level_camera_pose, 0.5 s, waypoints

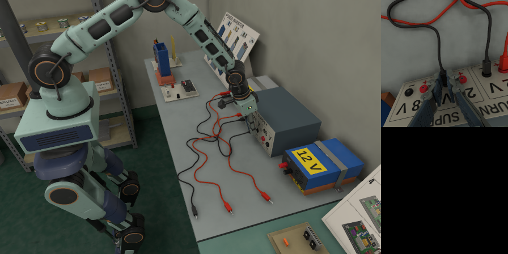R 206 670 803, 29 95 8, -26 0 97, 12. Base. Camera 731, -4 63 78, 100 7 0
R551668451529595508474500597012 B500500500

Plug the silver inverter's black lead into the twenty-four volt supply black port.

R551668451528596507474501597027
